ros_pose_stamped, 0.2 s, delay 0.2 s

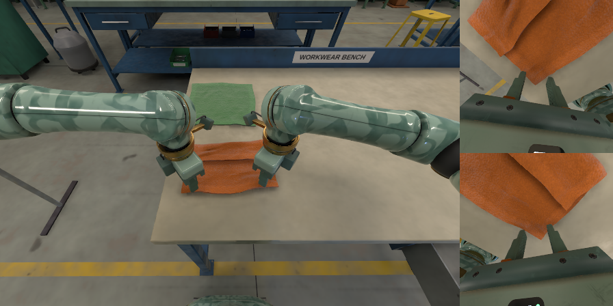R 437 -99 858, 0 0 -100, 80 -60 0, 43. L 423 105 858, 0 1 -100, -79 -61 -1, 42. Base. Head 0 52. Camera 186 0 1265, 62 0 -78, 0 -100 0
right_pose: {position: {x: 0.4369, y: -0.0992, z: 0.8580}, orientation: {x: -0.895, y: -0.447, z: -0.002, w: 0.002}}
right_gripper: {position: 0.0425}
left_pose: {position: {x: 0.4228, y: 0.1047, z: 0.8581}, orientation: {x: -0.898, y: 0.440, z: 0.003, w: 0.006}}
left_gripper: {position: 0.0425}
base: {forward: 0.0000, left: 0.0000, turn_left: 0.000}
head: {pan: -0.001, tilt: 0.899}

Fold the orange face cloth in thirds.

right_pose: {position: {x: 0.4312, y: -0.0973, z: 0.8549}, orientation: {x: -0.952, y: -0.308, z: -0.003, w: 0.003}}
right_gripper: {position: 0.0441}
left_pose: {position: {x: 0.4176, y: 0.1011, z: 0.8552}, orientation: {x: -0.954, y: 0.298, z: 0.001, w: 0.008}}
